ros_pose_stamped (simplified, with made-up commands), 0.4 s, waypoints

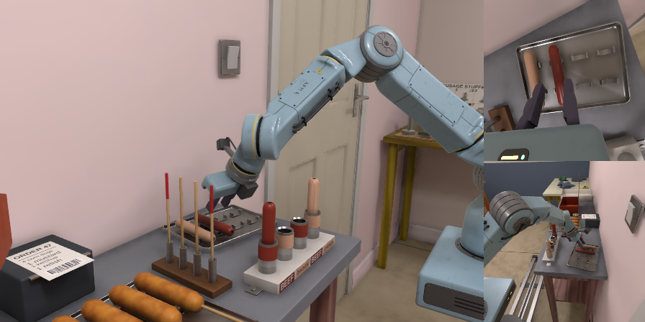R 560 379 72, 55 -12 -82, -21 -98 0, 31. Base. Camera 36 1100 386, 54 -81 -24, -83 -56 1
pose: {position: {x: 0.5602, y: 0.3787, z: 0.0724}, orientation: {x: 0.949, y: -0.101, z: 0.296, w: 0.033}}
gripper: {position: 0.0305}
base: {forward: 0.0000, left: 0.0000, turn_left: 0.000}

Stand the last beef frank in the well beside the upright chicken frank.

pose: {position: {x: 0.5644, y: 0.3811, z: 0.0255}, orientation: {x: 0.949, y: -0.098, z: 0.299, w: 0.034}}
base: {forward: 0.0000, left: 0.0001, turn_left: 0.000}
